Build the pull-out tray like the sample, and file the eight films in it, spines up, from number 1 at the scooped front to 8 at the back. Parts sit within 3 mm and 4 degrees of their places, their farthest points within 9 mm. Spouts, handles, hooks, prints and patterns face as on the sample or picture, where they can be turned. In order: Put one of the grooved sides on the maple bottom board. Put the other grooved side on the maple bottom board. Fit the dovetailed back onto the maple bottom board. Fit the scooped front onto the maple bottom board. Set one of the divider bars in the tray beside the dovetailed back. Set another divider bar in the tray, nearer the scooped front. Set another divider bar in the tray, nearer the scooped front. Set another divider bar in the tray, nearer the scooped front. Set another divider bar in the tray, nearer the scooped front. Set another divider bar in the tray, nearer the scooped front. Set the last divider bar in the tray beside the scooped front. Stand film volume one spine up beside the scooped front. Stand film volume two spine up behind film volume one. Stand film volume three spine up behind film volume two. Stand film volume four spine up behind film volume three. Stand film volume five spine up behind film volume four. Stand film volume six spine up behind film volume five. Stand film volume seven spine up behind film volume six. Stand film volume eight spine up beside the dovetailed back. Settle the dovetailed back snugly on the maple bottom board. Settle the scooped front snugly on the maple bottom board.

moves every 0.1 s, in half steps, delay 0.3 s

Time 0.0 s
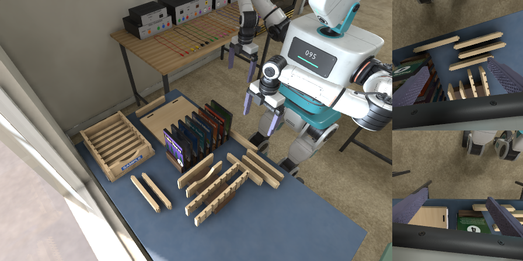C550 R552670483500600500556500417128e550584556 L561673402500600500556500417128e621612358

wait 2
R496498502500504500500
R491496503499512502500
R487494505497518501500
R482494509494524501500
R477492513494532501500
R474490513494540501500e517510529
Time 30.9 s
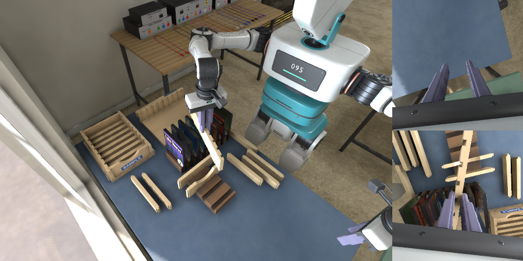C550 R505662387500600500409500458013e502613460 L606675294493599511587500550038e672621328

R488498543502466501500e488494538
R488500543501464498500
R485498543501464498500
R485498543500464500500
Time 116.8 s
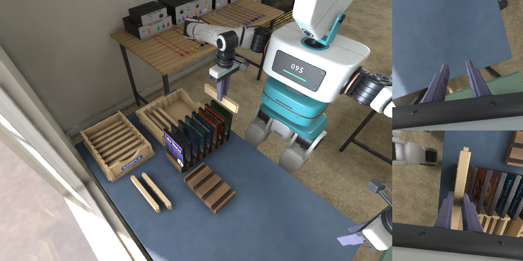C550 R520668439500600501426501433017e495622508 L606675294493599511587500550038e672621328

R398502542
R400502543502500504500
R401512541
R405526539
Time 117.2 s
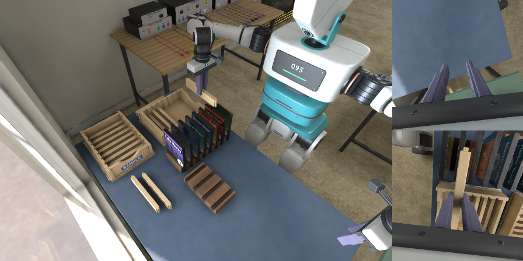C550 R498669449499600502425501433017e499624520 L606675294493599511587500550038e672621328

R415548536
R426570529
R448588520
R465598512
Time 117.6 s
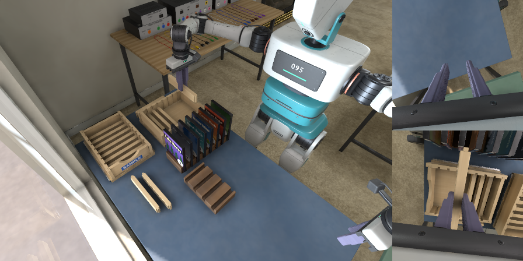C550 R477673458498600502425500433017e501627526 L606675294493599511587500550038e672621328

R482596505e501512503
R496582499
R501556498
R503534499
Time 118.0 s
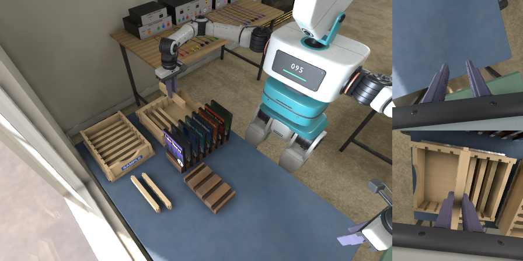C550 R466692463498600503425501433017e502631528 L606675294493599511587500550038e672621328

R500516500
hold
R500500500502500501500
hold
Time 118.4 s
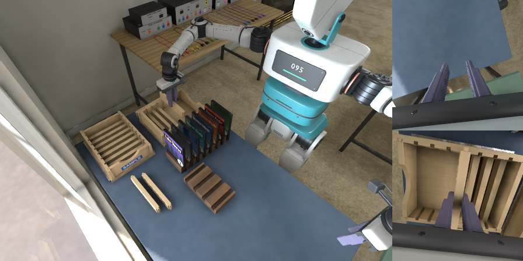C550 R466703463497600503425500433017e502632528 L606675294494599511587500550038e672621328

hold
R501502498
R501506498499502497500
R501510498
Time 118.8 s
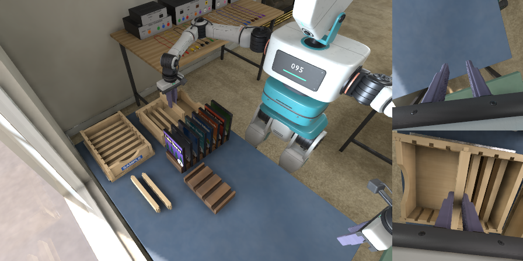C550 R466704463497600503425500433017e502632528 L606675294494599511587500550038e672621328

R500510500500500500500
R500508500
R502508501
R501508498
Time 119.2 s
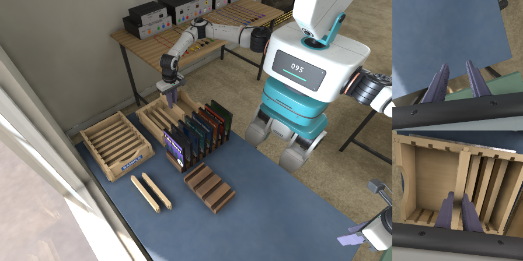C550 R466705463498600503425501434017e502633527 L606675294494599511587500550038e672621328

R502506497
R502506497498500499500
R501510498497500498500
R500516500495500497500
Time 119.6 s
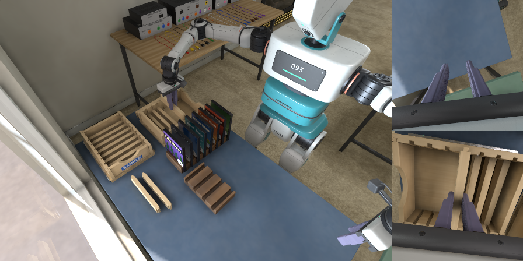C550 R466707463498600503425500434017e502633527 L606675294494599511587500550038e672621328

R500522500497500498500
hold
hold
hold
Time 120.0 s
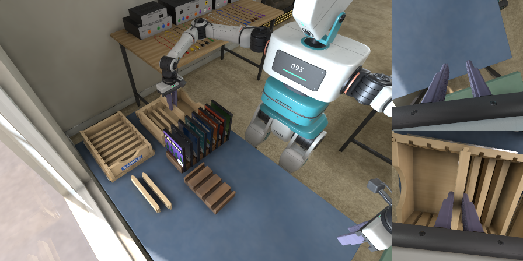C550 R466709463500600500425500434017e503634528 L606675294493599511587500550038e672621328

R501516498
R500528500
R502544501
R502554501
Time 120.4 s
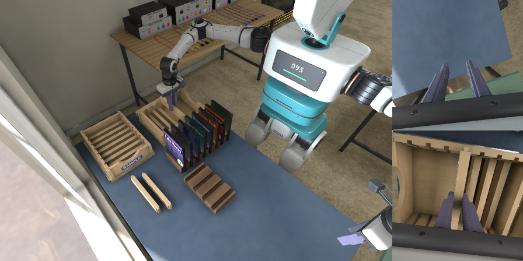C550 R466710463500600500425500434017e503634528 L606675294493599511587500550038e672621328

R500560500
R500558500
R502548501
R502534501
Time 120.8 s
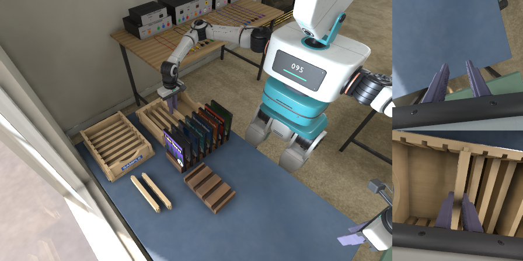C550 R466718463500600500425500434017e502636527 L606675294493599511587500550038e672621328

R500520500
R500516500
hold
hold
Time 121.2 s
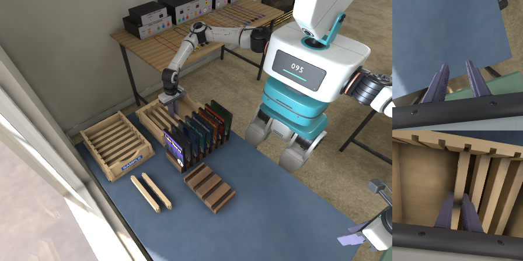C550 R466725463500600500425500434017e502638526 L606675294493599511587500550038e672621328

R502508501
R500504500501500498510
R500502500501500498508
hold
hold
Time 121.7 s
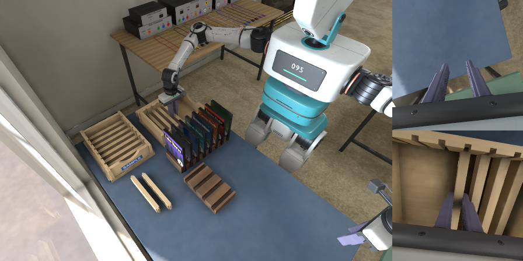C550 R466725463500600500425500434017e502638526 L606675294494599511587500550038e672621328

hold
R500500500
hold
hold
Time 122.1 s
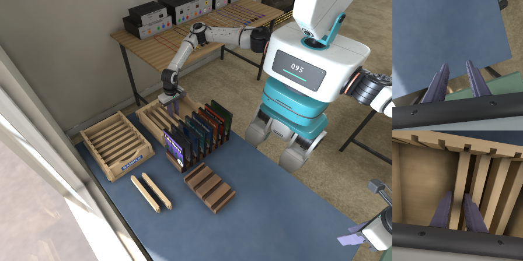C550 R466725463501600500425501434025e502638526 L606675294494599511587500550038e672621328

R500490500
R500476500
R500454500
R500434500
R500416500
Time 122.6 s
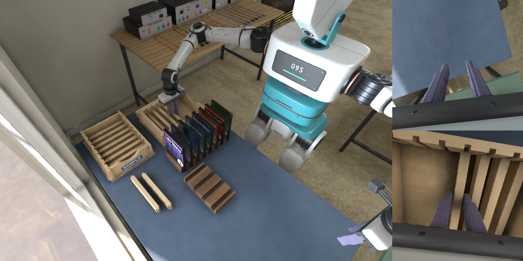C550 R466722463500600500425500434025e502637526 L606675294494599511587500550038e672621328

R500404500
R500400500
R500402500
R500414500e495478497
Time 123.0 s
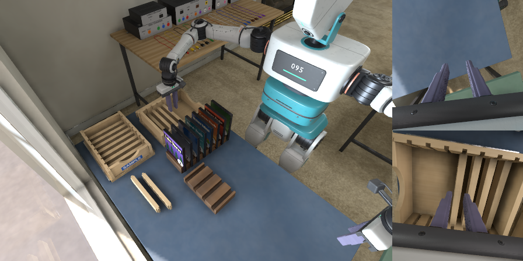C550 R466704463500600500425500434025e503633528 L606675294494599511587500550038e672621328

R500428500e496480495
R500450500e497488493
R500470500e499494494
Re499496497
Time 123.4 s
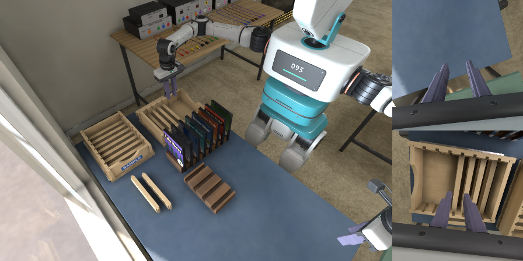C550 R466685463500600500425500434025e502629528 L606675294494599511587500550038e672621328

R500496500
hold
hold
B500500499
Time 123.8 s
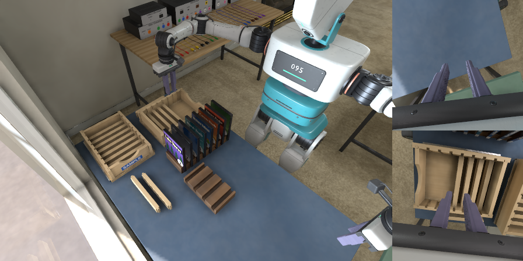C550 R466681463501600500425501434025e502628527 L606675294494599511587500550038e672621328

B496500493
B490500482
B483500469
L499498502 B477501456
R501500503 B472502446
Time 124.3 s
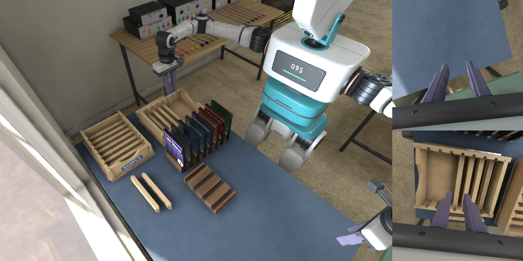C550 R467681466501600500424501435025e505628531 L604675295494599512587500549038e670621328

R501500503 L499500502 B468502438
B464502432
R501500503 L499498502 B462502428
B461503426
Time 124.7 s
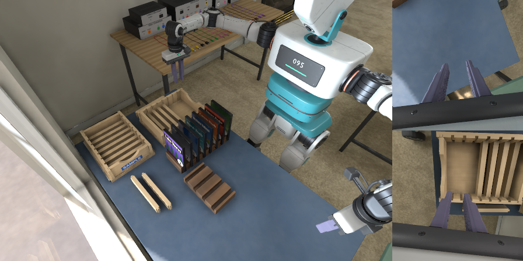C550 R479681495501600500415501447025e528628556 L590675306495599512594500535038e658621329

L500500500 B462503427
B464503431
B467502437
B471501444
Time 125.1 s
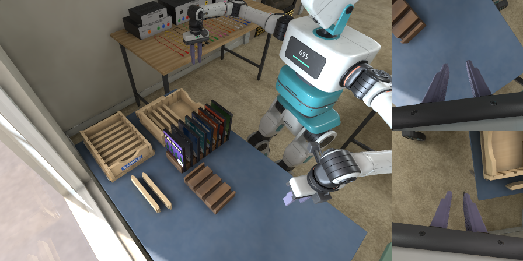C550 R505681536501600500406500467025e568628585 L571675327498599513599500514038e642621334

R499500497 B476501454
B482501465
L501502496 B489500478
R497500498 B496500490
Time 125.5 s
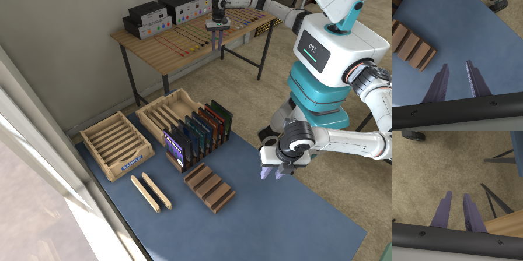C550 R534681565500600500401500485025e602628600 L559675347501599513600500495038e631621340

L501502498 B505500491
R497500498 B516500480
R497502501 L496500502 B527499464
R498504503 B537498450
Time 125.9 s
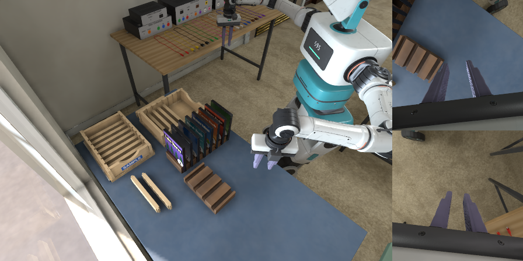C550 R543681572500600500400500491025e610628603 L556675354501599513599500489038e627621341

B544498440
R501502503 L497502501 B548497434
L497502501 B550497432
B549497434
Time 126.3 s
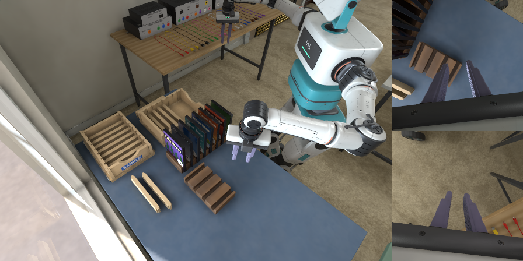C550 R543681586500600500400500504025e614628609 L528675367503599513597500477038e593621347

B544497440
B537498449
R501498498 L504498498 B528499461
B517499476
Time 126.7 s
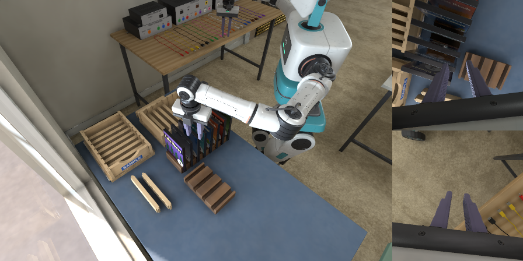C550 R546681608500600500403501524025e621628616 L487675397506599512590500457038e547621364

L502498497 B507500492
R499498497 L505498496 B505500508
R499498497 B512500524
R496500499500500500500 L497502498 B522501538
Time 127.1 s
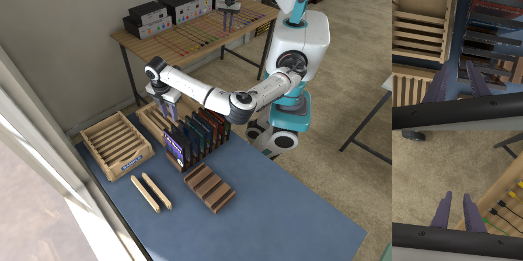C550 R550681619501600499406501534025e623628618 L469675415507599511585499448038e530621374

B531502549
R497502498 L499502497 B538502559
B542502566
R498500499 B544503570
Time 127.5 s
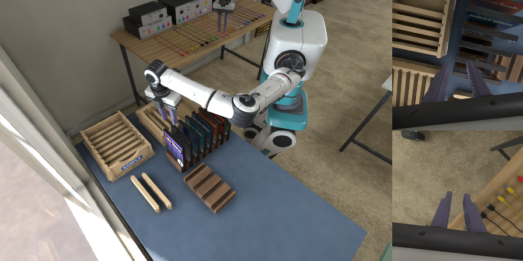C550 R531681614500600499403500526025e600628620 L469675404506599511590500456038e534621367

R498500499 B544503570
B542502567
L501500498 B537502561
B532502552
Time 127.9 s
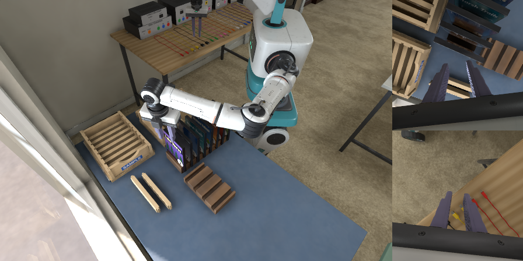C550 R487681597501600499400501505025e551628617 L469675379503599512597500475038e541621355

B525501540
R502498501 L499500502 B516501526
R502498504 B507500512
R505498503 L501498503
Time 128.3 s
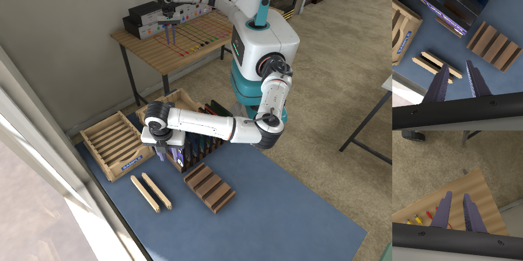C550 R452681575501600500401501488025e515628608 L474675358501599513600500493038e548621348

L501498503
hold
hold
R500500500
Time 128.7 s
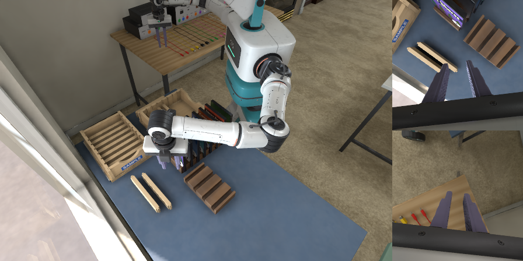C550 R447681571501600500401500484025e511628607 L475675354500599513600500496038e549621347

hold
hold
hold
L497490501500498500500
L494480501500494500500
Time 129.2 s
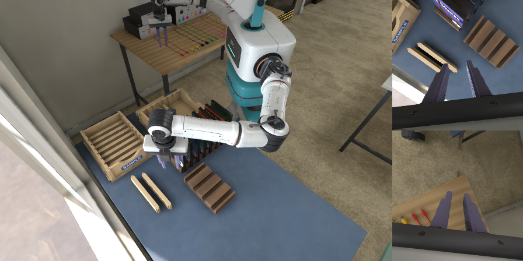C550 R447681571500600500401500484025e511628607 L475675354501599513600500496038e549621348

L486480500502486501500
L476490500503480499500
L461506500503472499500
L448522498503466499500
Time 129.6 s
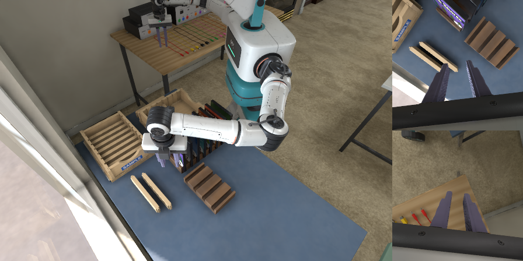C550 R447681571500600500401500484025e511628607 L474672354499599513600500502038e547620348

L438548499504464501500
L432570500503464502500
L433584498502466501500
L436590497501468503500
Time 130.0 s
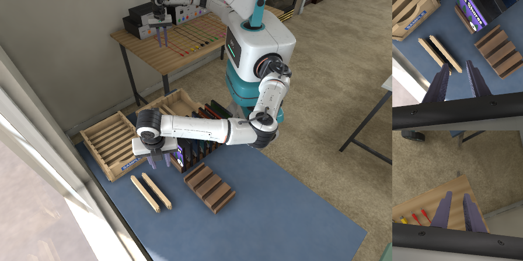C550 R447681571500600500401500484025e511628607 L463677354496599516597499526038e539621351

L441594498502468504500
L445594499502468504500
L453588497502470504500
L465578498501474503500
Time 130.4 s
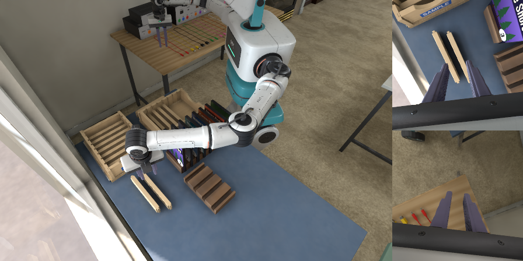C550 R447681571500600500401500484025e511628607 L449696354492598517587499549038e528629357

L478556497501480503500
L487534498501488503500
L494514498
hold
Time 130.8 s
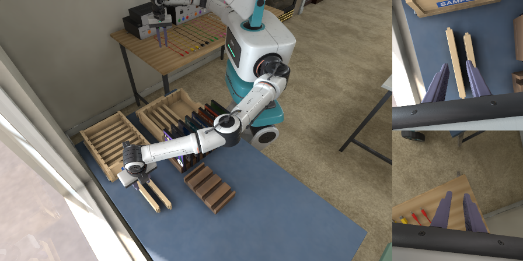C550 R447681571500600500401500484025e511628607 L441713354487598516576499565038e521637363

hold
hold
hold
L500508500498500499497
L500516500
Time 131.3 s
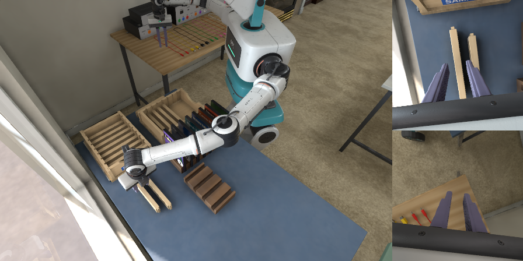C550 R447681571500600500401500484025e511628607 L440715354486598516574500567038e521638363

L501532498
L501544498
L501548498499498502500
L500544500
L500534500500500500500
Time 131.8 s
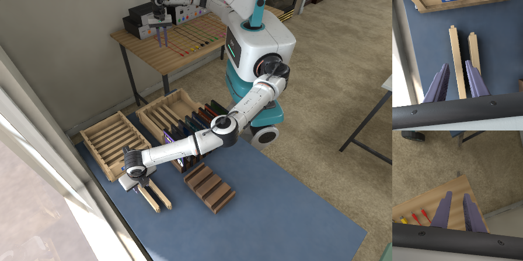C550 R447681571500600500401500484025e511628607 L440720353487598515574500567035e520641365

L500522500
hold
L500502500
L500500500500500500465
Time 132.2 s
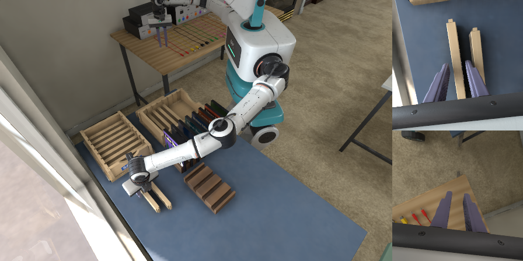C550 R447681571500600500401500484025e511628607 L440729353486598515574500567035e518645367

hold
hold
hold
hold
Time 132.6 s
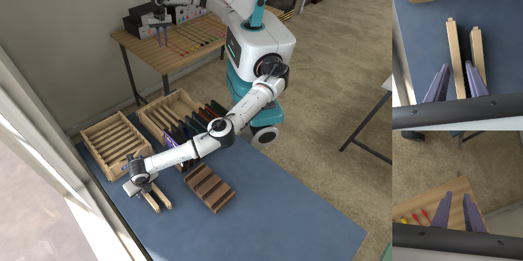C550 R447681571500600500401500484025e511628607 L440729353486598515574500567032e518645367

hold
L500488500
L499474502
L499450504
L502428511
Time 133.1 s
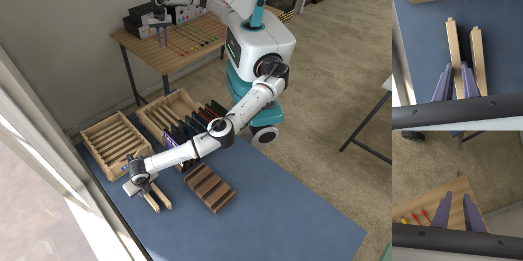C550 R447681571500600500401500484025e511628607 L440729353486598515574500567017e519644367

L508414527e529448469
L513410545
L517414560
L518420568
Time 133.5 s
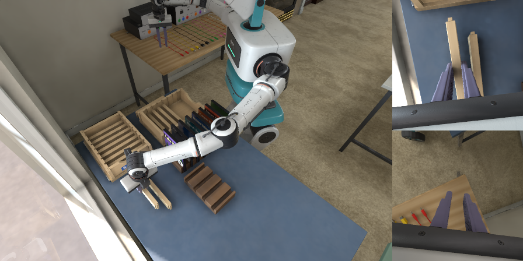C550 R447681571500600500401500484025e511628607 L440716355486598515574501567017e523636361

L519424571
L518424573
L518424576
L519428578
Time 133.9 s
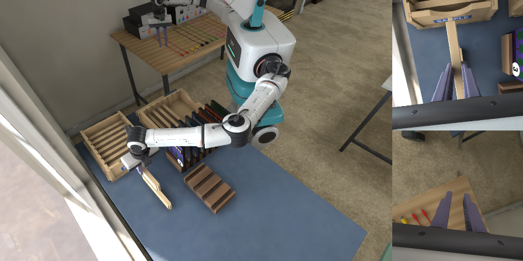C550 R447681571501600500401500484025e511628607 L444698369486598514574501567017e529627356

L521436582499502497500
L522448588
L524466596
L526482600498500499500e481480516
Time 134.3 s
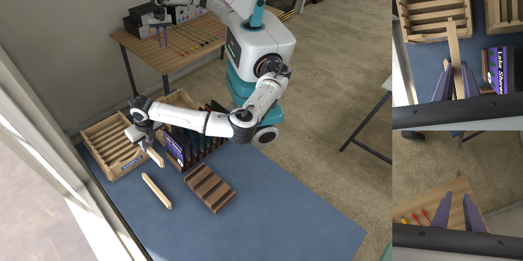C550 R447681571500600500401500484025e511628607 L449682386486598514574501567017e530621357

L526494603e475478522
L526498603
L526500603501500498500
L526500603
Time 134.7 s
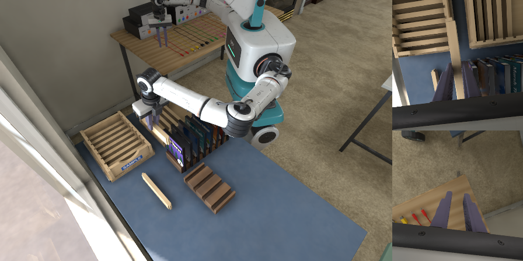C550 R447681571500600500401500484025e511628607 L454675407487598513574501567017e526616360

L526500603499502497500
L526500603
L526506603
L525516602
